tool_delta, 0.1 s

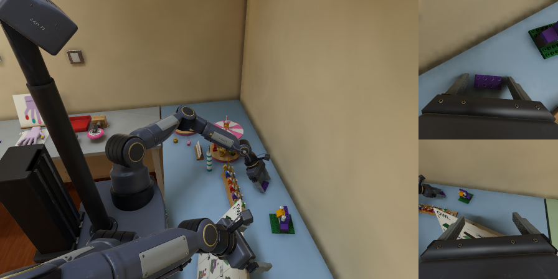R 113 649 375, 64 71 30, 42 0 -91, 110. L 269 967 892, 50 82 -27, -47 0 -88, 88. Base. Camera 987, -1 61 79, 100 1 0

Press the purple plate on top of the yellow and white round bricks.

R500500500500500500500 L499500503500500500500 B500500500
